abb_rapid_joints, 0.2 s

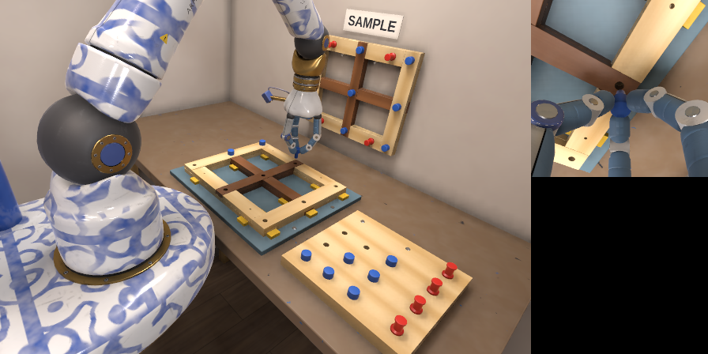R joints -7 33 4 97 -2 50 12, 537 83 929, -1 0 -100, 100 0 -1, 12, tips 0 -13 146, 13 8 146, -11 7 147. Torso joints 538. Base. Camera -27 -411 1276, 59 63 -51, 75 -65 6
MoveAbsJ [-7.1,33.1,3.5,96.9,-2.1,50.4,11.7], vmax, fine, tool0;
g_MoveTo 11.9;
Set_thumb [0.0,-13.4,146.2];
Set_index [13.0,7.6,145.8];
Set_middle [-11.5,6.9,146.5];
Set_torso [537.7];
Set_base [0.0,0.0,0.0];

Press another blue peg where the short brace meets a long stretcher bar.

MoveAbsJ [-7.0,33.8,3.5,97.2,-2.1,49.3,11.5], vmax, fine, tool0;
g_MoveTo 0.0;
Set_thumb [0.0,-2.3,141.0];
Set_index [-1.1,-0.3,137.8];
Set_middle [3.4,-1.2,137.5];
Set_base [0.0,0.1,0.0];
